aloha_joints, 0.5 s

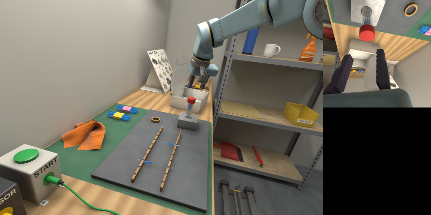R joints 1 26 -50 91 2 63 -11, 488 -342 201, 17 -29 -94, 87 50 1, 44. Torso joints 373. Base. Camera 451 318 364, 20 -90 -39, -96 -25 10
[0.017, 0.448, -0.879, 1.582, 0.027, 1.100, -0.186, 0.61, 0.373, 0.000, 0.000, 0.000]

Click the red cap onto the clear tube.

[0.001, 0.434, -0.895, 1.567, 0.003, 1.136, -0.189, 0.61, 0.373, 0.000, 0.000, 0.000]
